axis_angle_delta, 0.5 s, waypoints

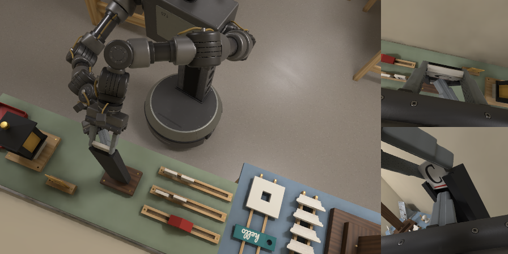R 706 107 358, 59 81 4, 77 -55 -32, 0. L 720 112 414, 65 13 -75, 20 -98 0, 57. Base. Camera 857 448 1227, -38 -16 -91, -54 84 7

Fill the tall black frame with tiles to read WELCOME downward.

right position: 0.0 0.0 0.0
left position: -0.1 0.0 -0.1; gripper: 6.8
